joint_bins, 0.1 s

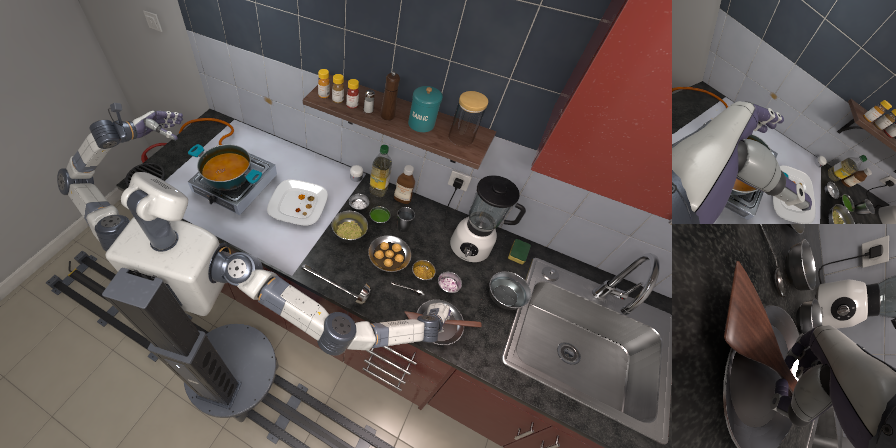R joints 117 110 -135 50 140 -36 -108, 248 -883 878, 10 -52 -85, 98 19 0, 6, tips 17 31 107, 19 60 107, 6 44 67, -10 42 59, -21 40 54. L joints 76 62 -22 130 -100 79 -68, 452 176 1368, 34 -86 -38, -92 -38 4, 96, tips 15 12 123, 21 -106 124, 4 -106 125, -13 -107 122, -28 -104 102. Torso joints 720. Base. Camera -432 -662 2275, 57 17 -80, 29 -96 1

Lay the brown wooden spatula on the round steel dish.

128 128 128 128 128 128 128 19 128 126 129 128 130 128 128 128 128 128 128 128 128 128 128 128 128 128 128 128 128 128 255 128 128 128 128 128 128 128 128 128 128 128 128 128 128 128 128 128 128 128
